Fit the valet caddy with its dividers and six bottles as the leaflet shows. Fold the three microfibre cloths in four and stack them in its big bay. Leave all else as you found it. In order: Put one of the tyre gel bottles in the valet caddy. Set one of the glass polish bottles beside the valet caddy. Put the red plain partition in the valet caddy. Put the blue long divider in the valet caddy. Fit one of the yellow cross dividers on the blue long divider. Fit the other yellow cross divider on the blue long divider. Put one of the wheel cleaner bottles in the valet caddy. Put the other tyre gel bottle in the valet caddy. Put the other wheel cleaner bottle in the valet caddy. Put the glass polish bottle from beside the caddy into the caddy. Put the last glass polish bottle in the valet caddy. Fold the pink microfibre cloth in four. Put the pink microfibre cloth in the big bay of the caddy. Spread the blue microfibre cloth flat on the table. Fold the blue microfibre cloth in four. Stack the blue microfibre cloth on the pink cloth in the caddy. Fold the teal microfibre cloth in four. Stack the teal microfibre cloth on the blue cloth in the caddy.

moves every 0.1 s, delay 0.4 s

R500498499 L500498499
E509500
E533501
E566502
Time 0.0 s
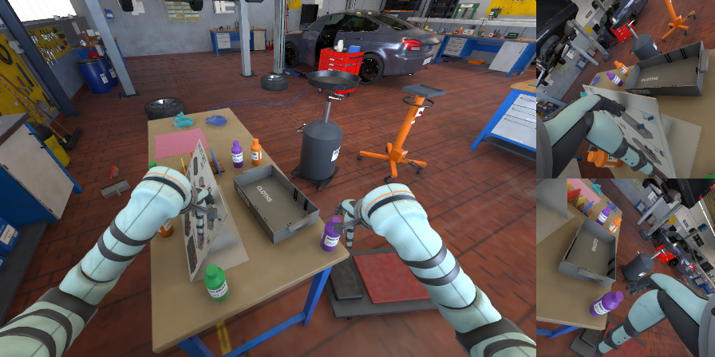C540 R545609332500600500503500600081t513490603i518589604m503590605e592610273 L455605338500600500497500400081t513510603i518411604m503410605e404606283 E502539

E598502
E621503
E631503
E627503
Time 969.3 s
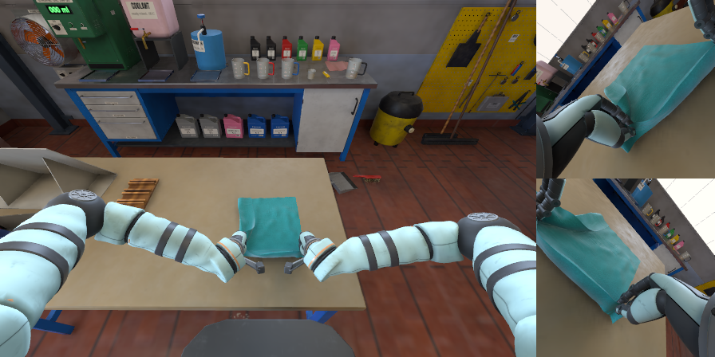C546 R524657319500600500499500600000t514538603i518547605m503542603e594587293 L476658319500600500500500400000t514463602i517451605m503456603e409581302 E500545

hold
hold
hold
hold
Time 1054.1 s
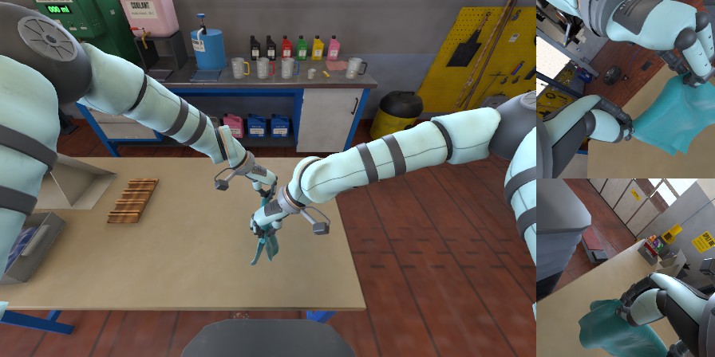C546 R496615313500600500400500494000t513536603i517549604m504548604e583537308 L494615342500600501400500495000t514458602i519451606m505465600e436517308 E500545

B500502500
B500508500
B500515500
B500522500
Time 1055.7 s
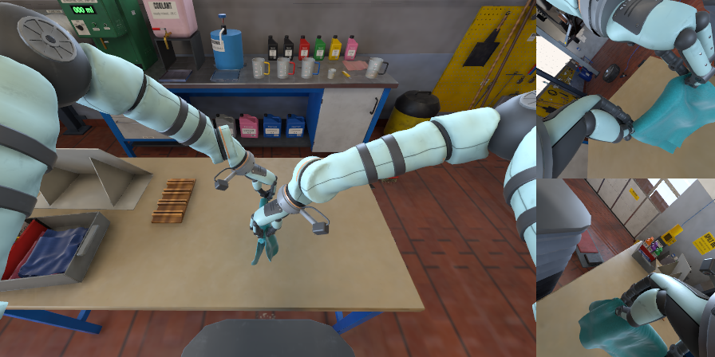C546 R495615313500600500400500494000t513536603i517549604m504548604e581537308 L494615342500600501400500495000t514458602i519451606m505465600e435517308 E500545

B500569501
B501569501
B501567501
B500564500
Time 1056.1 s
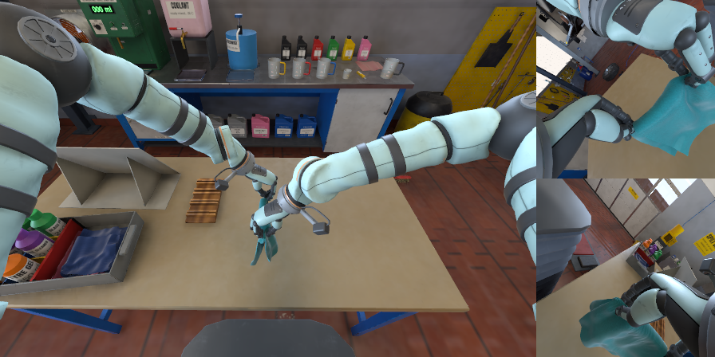C546 R496615313500600500400500494000t513536603i517549604m504548604e583537309 L494615342500600501400500495000t514458602i519451606m505465600e436517308 E500545

B500561500
L501498498 B500558501
B500553501
B500548501
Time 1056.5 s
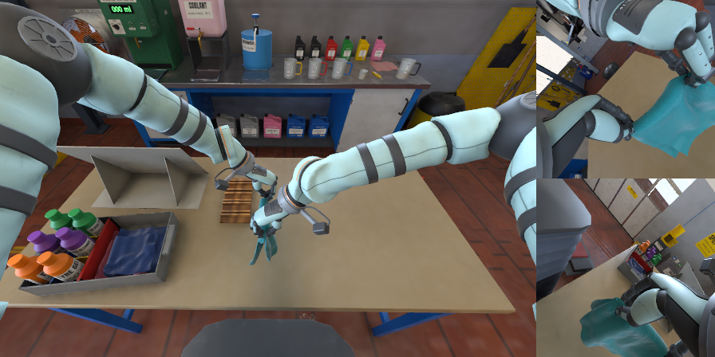C546 R496615313500600500400500494000t513536603i517549604m504548604e583537309 L494615342500600501400500495000t514458602i519451606m505465600e436517308 E500545

B500542500
B500536500
B501530500
B501523500
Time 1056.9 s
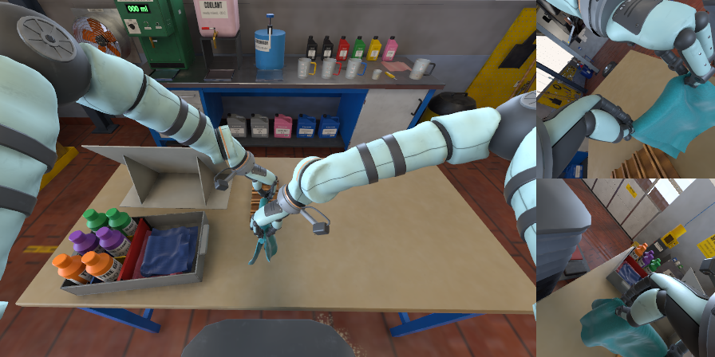C546 R496615313501600500400501494000t513536603i517549604m504548604e584537308 L494615342500600501400500495000t514458602i519451606m505465600e437517308 E500545

B500516500
B500509501
hold
hold
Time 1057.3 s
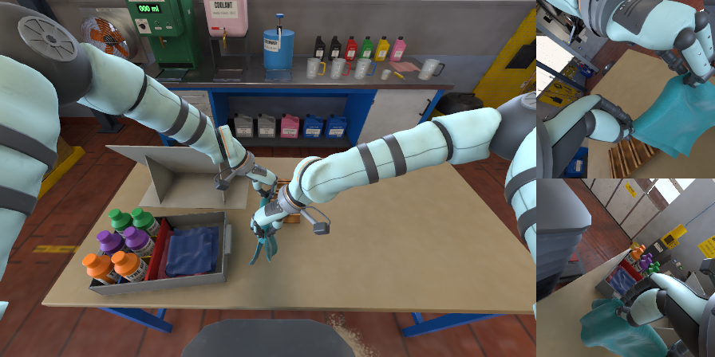C546 R496615313501600500400501494000t513536603i517549604m504548604e584537308 L494615342500600501400500495000t514458602i519451606m505465600e437517308 E500545

hold
hold
hold
hold
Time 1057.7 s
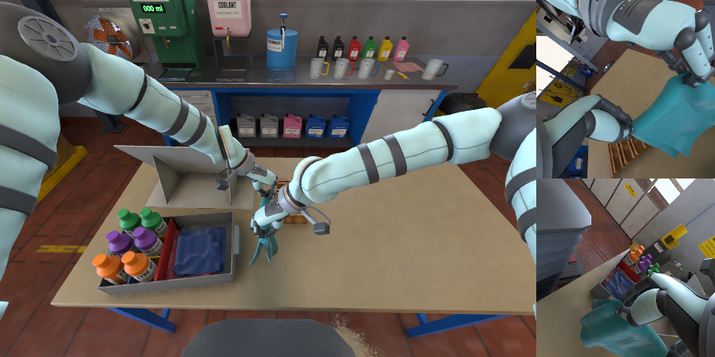C546 R496615313501600500400501494000t513536603i517549604m504548604e584537308 L495615342500600501400500495000t514458602i519451606m505465600e437517308 E500545

hold
hold
hold
hold
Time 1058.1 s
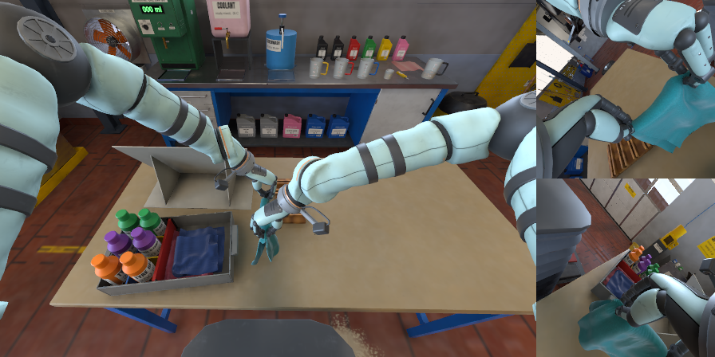C546 R496615313500600500400500494000t513536603i517549604m504548604e582537308 L494615342500600501400500495000t514458602i519451606m505465600e436517308 E500545

hold
hold
hold
hold
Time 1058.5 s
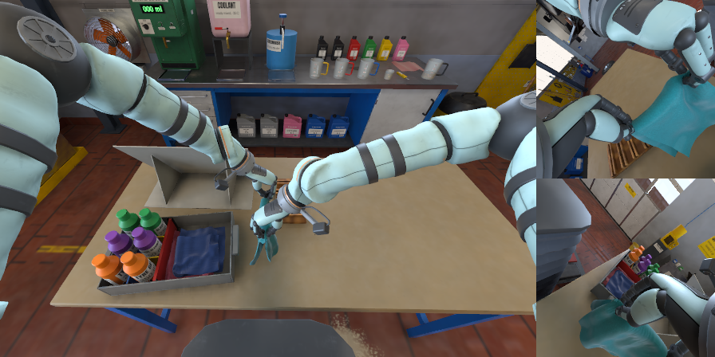C546 R496615313500600500400500494000t513536603i517549604m504548604e583537308 L494615342500600501400500495000t514458602i519451606m505465600e436517308 E500545

hold
hold
hold
hold
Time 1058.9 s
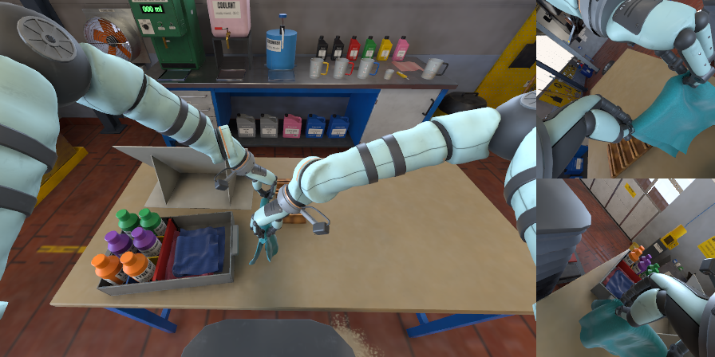C546 R496615313500600500400500494000t513536603i517549604m504548604e583537308 L494615342500600501400500495000t514458602i519451606m505465600e436517308 E500545

hold
hold
hold
hold
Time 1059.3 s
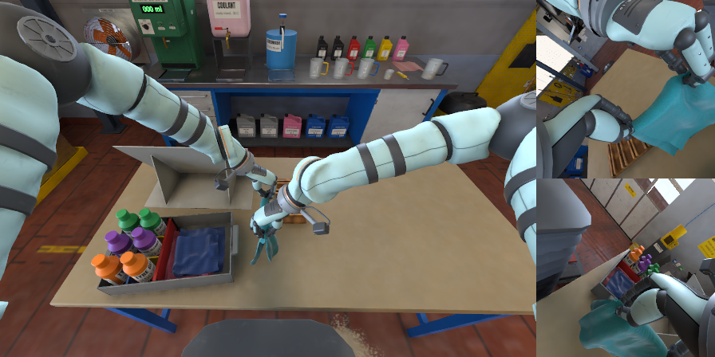C546 R496615313500600500400500494000t513536603i517549604m504548604e583537308 L494615342500600501400500495000t514458602i519451606m505465600e436517308 E500545

hold
hold
hold
R496500498 L496500499
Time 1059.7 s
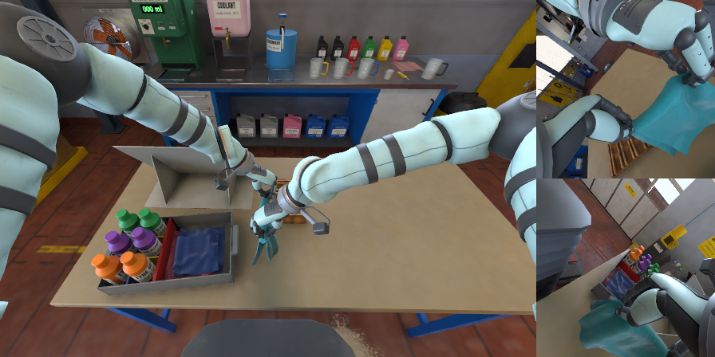C546 R496615313500600500400500494000t513536603i517549604m504548604e583537308 L494615342500600501400500495000t514458602i519451606m505465600e436517308 E500545

R492501498500499500500 L492501498500499500500
R489502499 L489502499
R487504499500499500500 L486503499500499500500
R486504499 L485503498500498500500
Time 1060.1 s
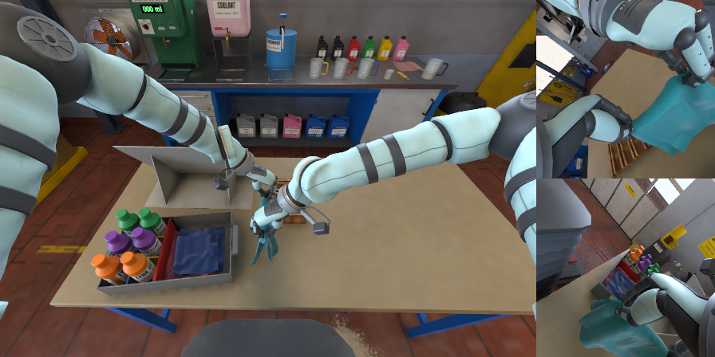C546 R495615313500600500400500494000t513536603i517549604m504548604e582537309 L494615342500600501400500495000t514458602i519451606m505465600e435517308 E500545

R485504498501499500500 L485504498
R485504498501498500500 L485504499500498500500
R486504498 L485503499
R486504498 L485503498500499501500
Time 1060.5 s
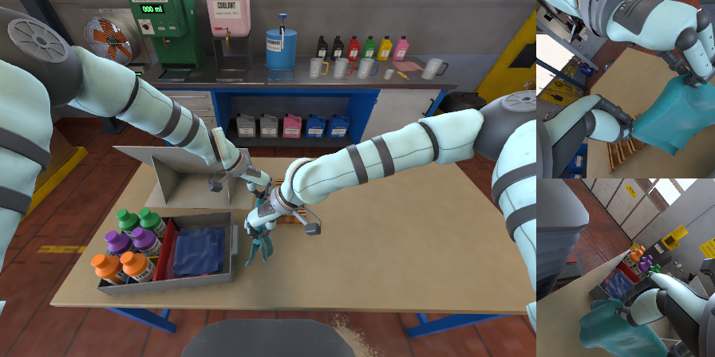C546 R491616313500600500400500493000t513536603i517549604m504548604e578539310 L489616342500600501400500494000t514458602i519451606m505465600e432518308 E500545

R485504497500499500500 L485504498
R486504497 L485504498499499501500
R486504498 L485504498499499502500
R486504498 L486504498
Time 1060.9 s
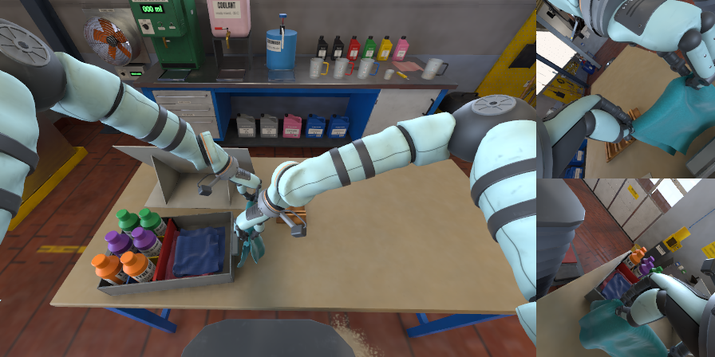C546 R485619313501600500400501491000t513536603i517549604m504548604e572541312 L483618342500600501400500491000t514458602i518451606m505465600e427519308 E500545

R486504497 L486504498500500502500
R486504497 L486504497500500503500
R486504497 L486504497500500503500
R486505497 L486504497500500503500
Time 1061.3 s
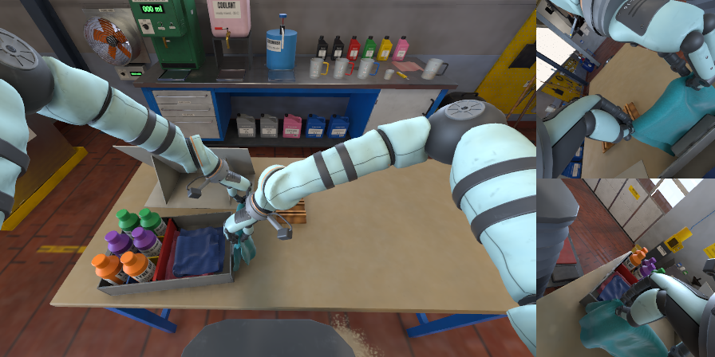C546 R478621312501600500401501490000t513536603i517549604m504548604e565543314 L476621342498600499401498490000t514458602i518451606m505465600e424520307 E500545

R487505497 L487504497500500503500
R487505497 L487505498500500504500
R487505497e484505500 L487506498500500504500
R487506498 L487506498500500504500
